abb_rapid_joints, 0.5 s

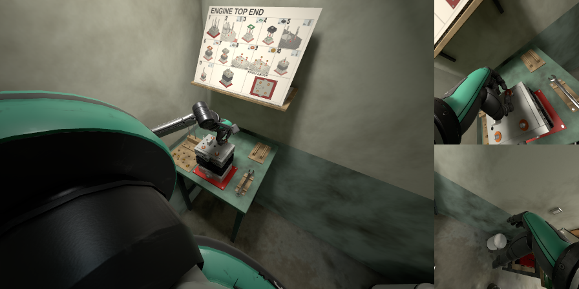R joints 18 73 28 112 78 -103 14, 378 -440 493, 0 0 -100, 100 0 0, 96, tips 15 -12 123, 21 106 124, 4 106 125, -13 107 122, -28 104 102. L joints -13 57 6 125 35 -69 38, 418 344 200, 3 0 -100, -99 -16 -3, 5, tips 17 -32 107, 18 -60 108, 6 -44 67, -10 -42 60, -22 -40 55. Torso joints 406. Base. Head 43 45. Camera 63 56 642, 51 48 -71, 68 -73 -1
T_ROB_R: MoveAbsJ [17.6,72.7,28.3,112.5,77.6,-102.9,13.9], vmax, fine, tool0;
T_ROB_R: g_MoveTo 96.0;
T_ROB_R: Set_thumb [14.9,-12.0,123.1];
T_ROB_R: Set_index [21.1,105.6,124.2];
T_ROB_R: Set_middle [3.9,106.3,125.3];
T_ROB_R: Set_ring [-12.6,106.7,121.6];
T_ROB_R: Set_little [-28.2,104.4,102.2];
T_ROB_L: MoveAbsJ [-12.7,56.9,5.6,125.5,35.3,-69.2,38.3], vmax, fine, tool0;
T_ROB_L: g_MoveTo 5.1;
T_ROB_L: Set_thumb [17.1,-31.6,107.0];
T_ROB_L: Set_index [18.1,-60.0,107.8];
T_ROB_L: Set_middle [6.3,-43.5,67.5];
T_ROB_L: Set_ring [-10.1,-41.9,60.0];
T_ROB_L: Set_little [-21.9,-39.9,54.8];
Set_torso [406.1];
Set_base [0.0,0.0,0.0];
Set_head [43.0,44.9];

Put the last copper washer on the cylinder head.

T_ROB_L: MoveAbsJ [-10.9,56.9,3.3,124.2,35.4,-69.9,38.2], vmax, fine, tool0;
T_ROB_L: g_MoveTo 2.5;
T_ROB_L: Set_thumb [17.0,-32.7,105.9];
T_ROB_L: Set_index [18.6,-56.9,106.2];
T_ROB_L: Set_middle [6.3,-43.6,66.9];
T_ROB_L: Set_ring [-10.2,-42.0,60.0];
T_ROB_L: Set_little [-21.5,-39.9,54.9];
Set_base [0.1,0.0,0.0];
